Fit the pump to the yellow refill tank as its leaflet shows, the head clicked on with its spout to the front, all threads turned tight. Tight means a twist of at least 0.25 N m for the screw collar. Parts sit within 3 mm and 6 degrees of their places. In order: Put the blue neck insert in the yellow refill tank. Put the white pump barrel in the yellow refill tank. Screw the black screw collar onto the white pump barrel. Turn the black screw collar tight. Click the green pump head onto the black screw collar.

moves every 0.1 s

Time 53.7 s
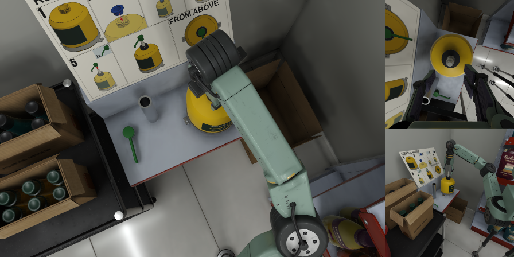C579 R514688310503600509561506421062e554663233

R476521480512488496500e524512486
R476521479512488496500
R476521480511487496500
R475521482511487496500
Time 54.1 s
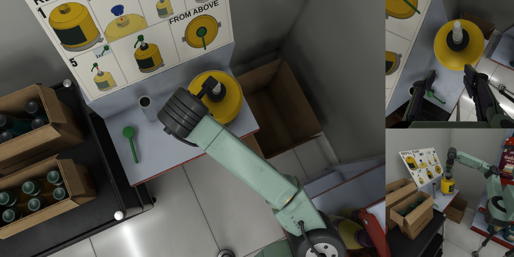C579 R502698301507595531578515439062e563667227

R474522483511487496500
R475521484511487496500
R476520486511487496500
R475521488510487496497
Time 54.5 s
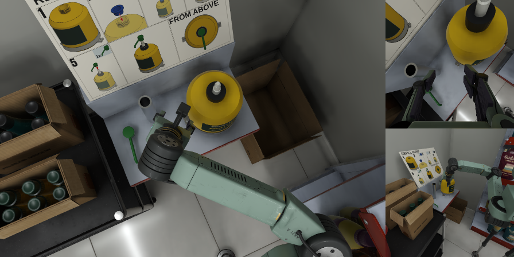C579 R491707294505587548589518458062e567670225

R475520490510486496500
R475520491510486496497
R475520493510486496500
R475520495510486496500
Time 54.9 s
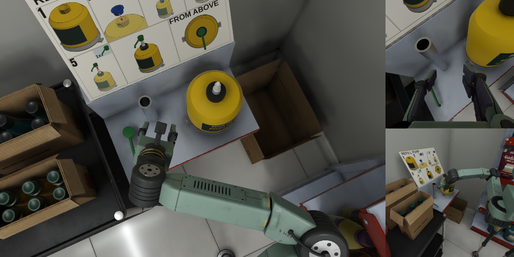C579 R480716291499579562597516481058e567673226

R475520496509486496500
R475519497509486495497
R475519497510485495500
R476518498509485496500
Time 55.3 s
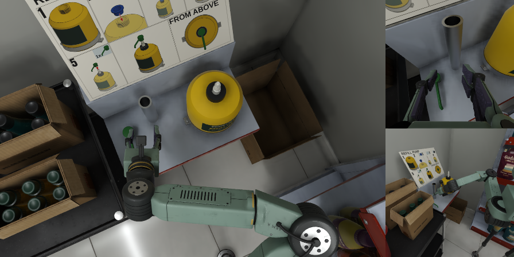C579 R470724290492571570599511501055e564676231

R475519498509485496500
R475519498509486496497
R478517498508488496500
R483513498507490497500
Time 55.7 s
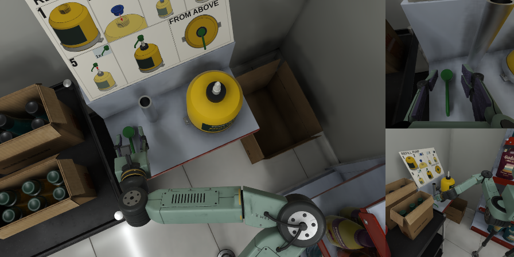C579 R458733289480561577597502525052e560680236

R491507499504494498500
hold
hold
hold
hold
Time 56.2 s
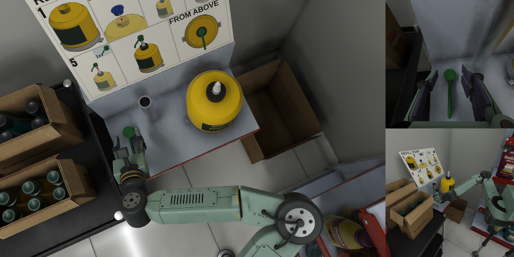C579 R457734288478559577596500528052e560681237

R499507505
R497514509
R497518511
R497518511
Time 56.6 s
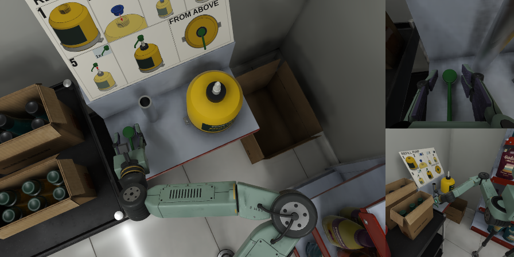C579 R456740293478559577596500528052e558685239

R498516507e496508505
R500513503
R500507501
hold
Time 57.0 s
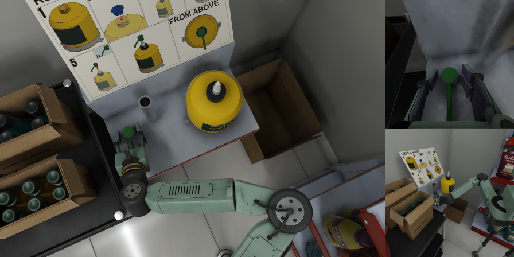C579 R455744294478559577596500528052e557688241

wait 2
R500500499500500500472
hold
R500500500
hold
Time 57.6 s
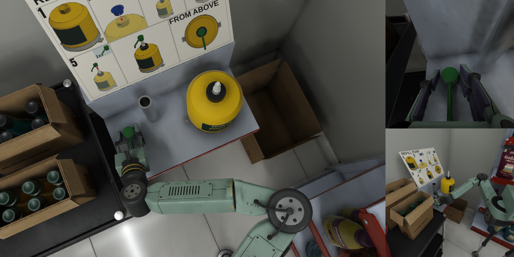C579 R455744294478559577596500528040e557688241

hold
hold
hold
hold
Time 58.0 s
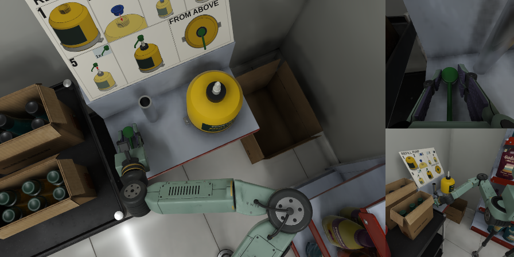C579 R455744294478559577596500528034e557688241

R500496500
R500490500
R500483500
R500477500
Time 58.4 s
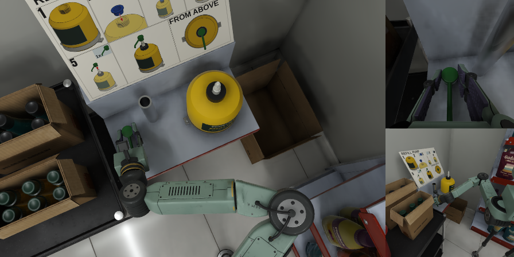C579 R455740294478559577596500528034e558686240

R506471499e508480488
R516466497e517477478
R526465493500498500500e528481466
R535467491e535485456
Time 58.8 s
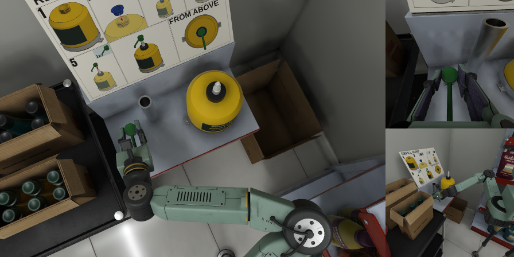C579 R462726292477559577596500529034e565677231

R540470490500498500500e536490449
R542470490500497500500e535493443
R541470492e530496444
R541470495500498500500e525500446
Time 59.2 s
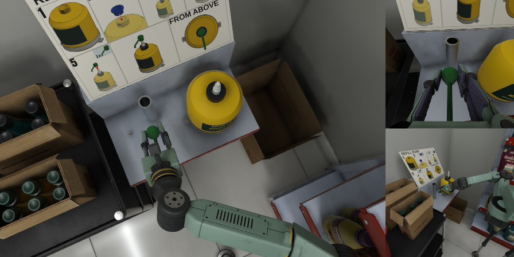C579 R480712288474559576595500532034e579673207

R541470498500497500500
R543468501
R542469504500498500500
R542468508500498500500
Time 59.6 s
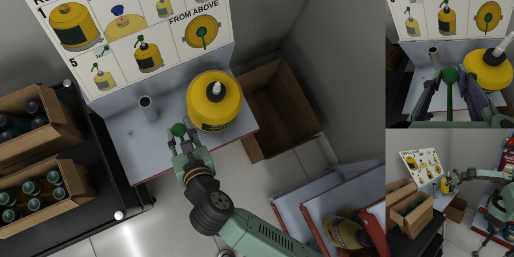C579 R496700287472559576594500535034e587676187

R542468511500498500500e508518485
R541469513500498500500e506519495
R540470515500497500500e504513498
R537471514
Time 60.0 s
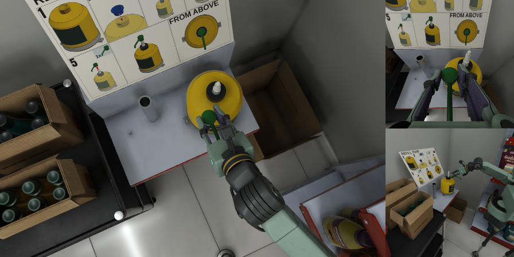C579 R516685293468559574592500539034e589683183

R531476512500499500500
R523482509500499500500
R514490505
R506496502
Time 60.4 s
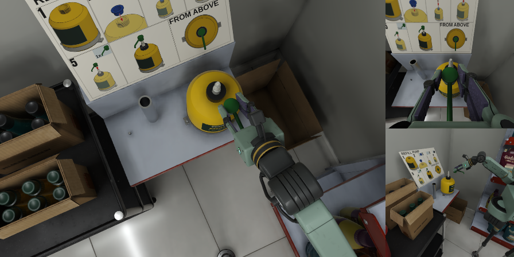C579 R527677296467560573591501541034e589684184

hold
hold
hold
R496500508
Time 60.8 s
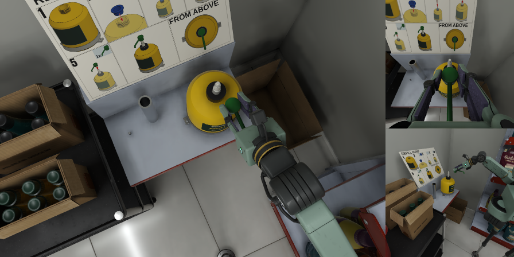C579 R527677297467559573591501541034e589683184

R492500517
R489501525
R488501528
R488501527501500500500
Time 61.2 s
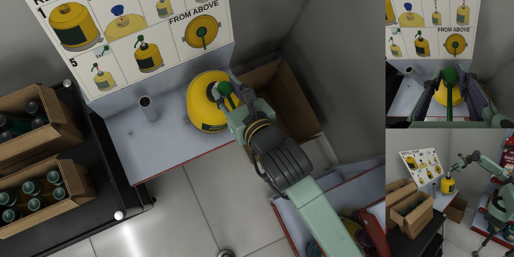C579 R523677306467560573591501541034e587681193

R489502523
R494504514
R498506505
R500506500
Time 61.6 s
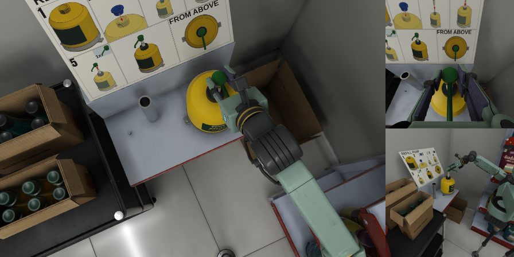C579 R520679313467559574591500541034e585680199

R500506500
R500505500
R500507500
hold
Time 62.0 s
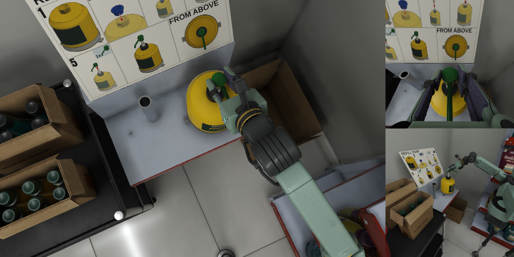C579 R520680313467559574591500541034e585681199

hold
hold
R500506501
R500509500
R500510500
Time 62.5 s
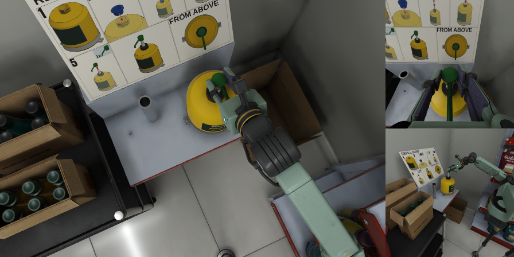C579 R520681313467559574591500541034e585682198

R500513501
R500514501
R500513501
R500513501
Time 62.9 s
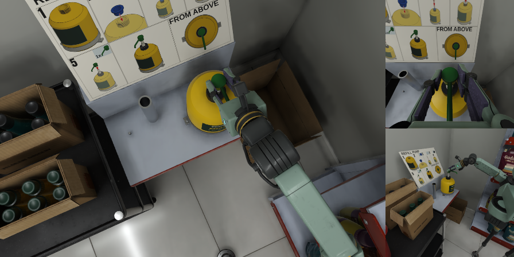C579 R520682313466557575591500541034e586683198

hold
hold
R500507501
R500502501
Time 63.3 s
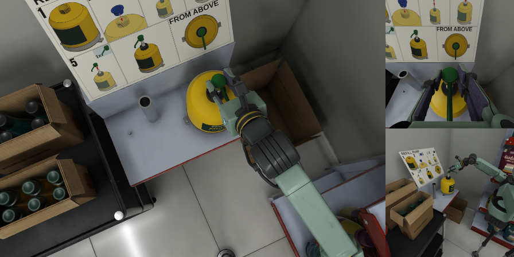C579 R520682313466557575591500541034e586683198

R500499501
R500497501
R500496500
hold
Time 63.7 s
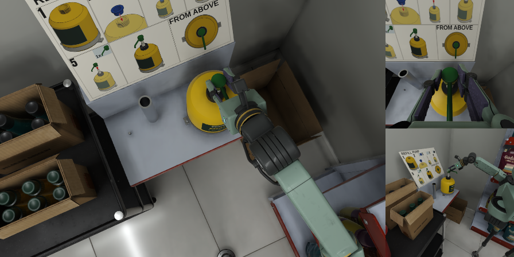C579 R520682313467560573591501541034e585682199

hold
R500498500
R500500500501500500516
hold
hold
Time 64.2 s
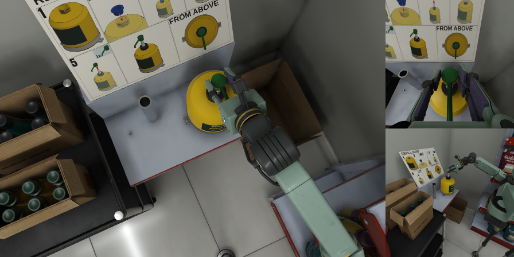C579 R520682313467559573591500541042e585681199

hold
hold
hold
R501499499500500500505
R502492495
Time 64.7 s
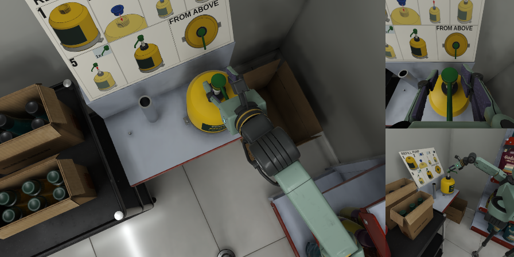C579 R520682313467559573591500541050e585682198

R505482489500500500513
R509471481
R511464475500500500507
R512463472
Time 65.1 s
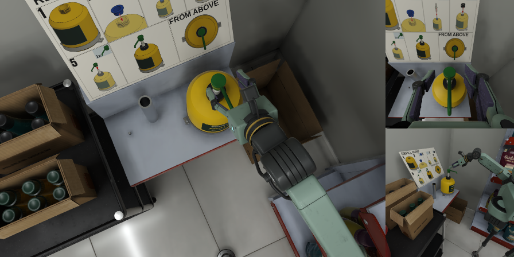C579 R524670305467559574591500541067e586678193

R512465472500500500503
R510472478
R507480485
R503491493
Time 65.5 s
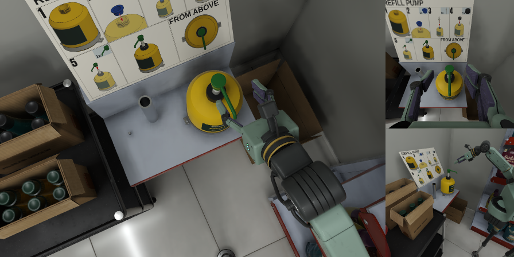C579 R528658295467559574591500540070e586674187

R501498498
hold
hold
hold
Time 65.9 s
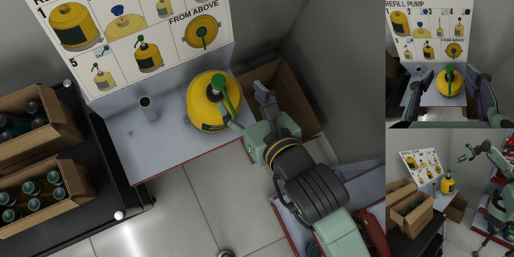C579 R528657295467559574591500541070e586674187

hold
hold
hold
hold
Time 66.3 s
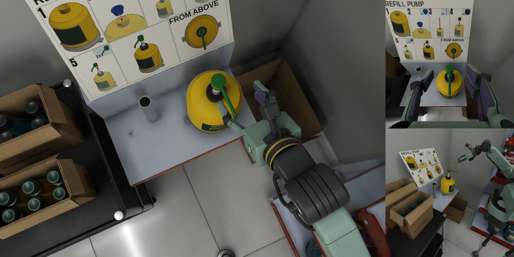C579 R528657295467559574591500541070e586674187

done
